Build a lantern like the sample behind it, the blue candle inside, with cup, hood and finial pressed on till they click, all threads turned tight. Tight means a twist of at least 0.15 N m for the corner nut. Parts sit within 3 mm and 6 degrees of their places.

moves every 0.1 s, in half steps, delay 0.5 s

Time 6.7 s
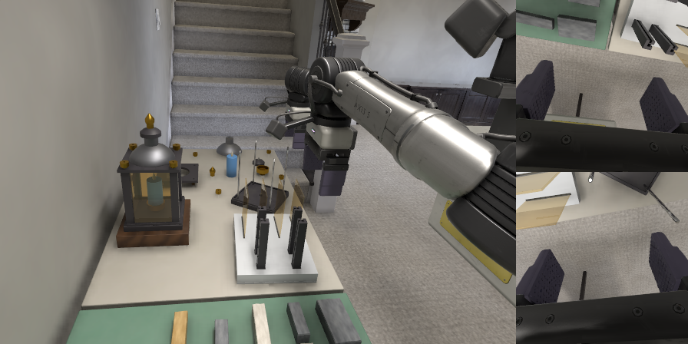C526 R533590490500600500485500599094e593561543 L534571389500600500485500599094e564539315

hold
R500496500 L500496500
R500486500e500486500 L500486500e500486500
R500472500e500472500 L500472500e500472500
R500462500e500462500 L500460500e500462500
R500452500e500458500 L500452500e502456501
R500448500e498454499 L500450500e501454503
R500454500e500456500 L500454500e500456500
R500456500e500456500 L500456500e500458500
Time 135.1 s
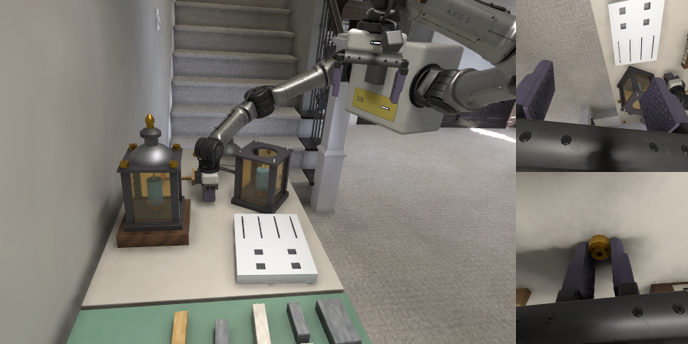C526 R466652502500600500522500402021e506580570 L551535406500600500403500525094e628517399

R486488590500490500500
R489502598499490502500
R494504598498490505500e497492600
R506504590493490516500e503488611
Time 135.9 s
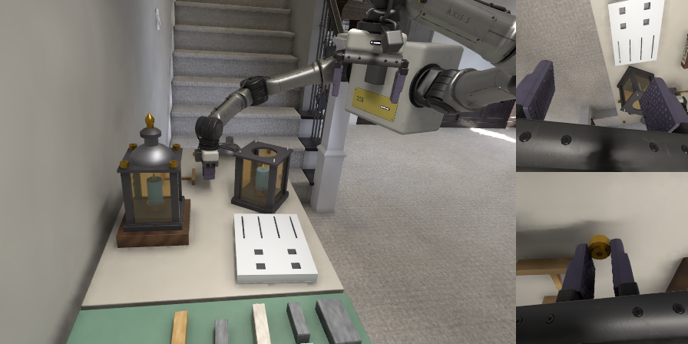C526 R463639525498600500529500404021e500574599 L551535406500600500403500525094e628517399

R534508537480494550500
R528508517477496556500
R522508501475498561500
R517506492473498565500
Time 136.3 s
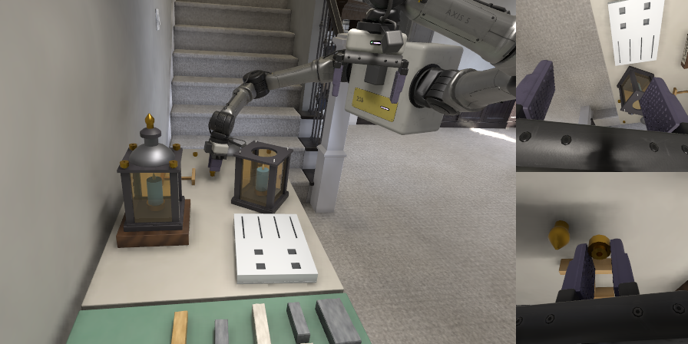C526 R468640542477597491536500407021e504572624 L551535406500600500403500525094e628517399

R516504489472500562500
R513506490475500557500
R511510490479500548500
R507514494490500528500
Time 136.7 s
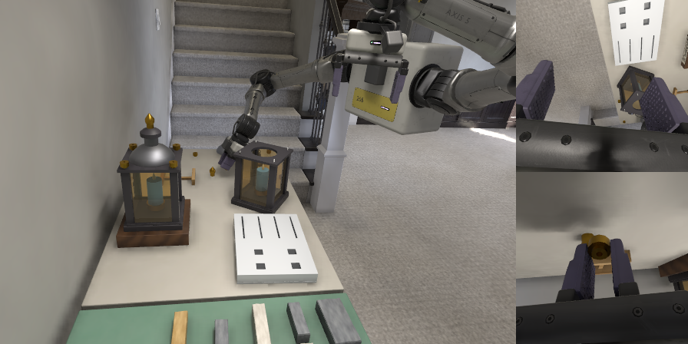C526 R475642549444579476540500408021e513579637 L551535406500600500403500525094e628517399

R503514497497500512521
R497508501
R497502501500500500500
hold
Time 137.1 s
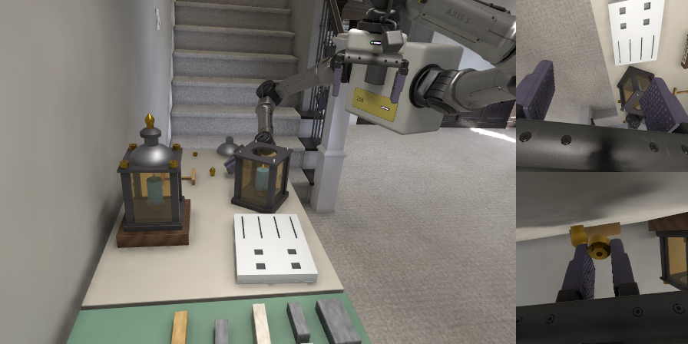C526 R479644547417543464540500408021e520591638 L551535406500600500403500525094e628517399

R500500500
hold
hold
hold
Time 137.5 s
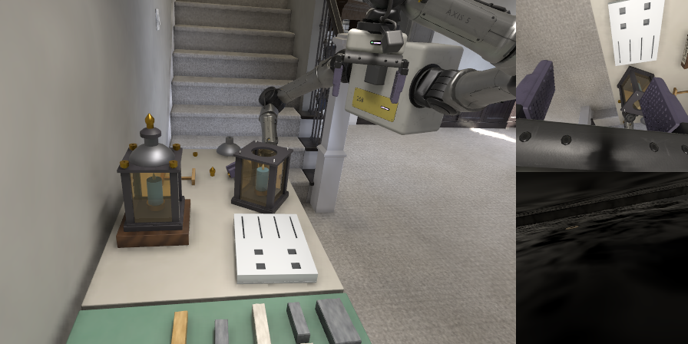C526 R479646547414534463540500408021e522594637 L551535406500600500403500525094e628517399

R500498500501500498500
R498484499504500491500
R496470498508500482500
R494474499517500462500
